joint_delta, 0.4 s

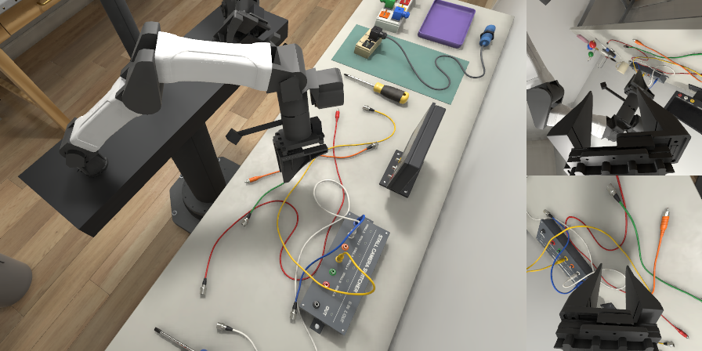R joints 38 53 49 70 115 -11, 479 -69 900, 36 -25 -90, -66 61 -43, 40. L joints 36 -41 160 -10 71 33, 251 65 982, 53 -79 -31, 53 60 -60, 75. Camera 653 -348 1511, -30 36 -88, 81 58 -4

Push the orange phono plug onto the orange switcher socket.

R540536501614515367499
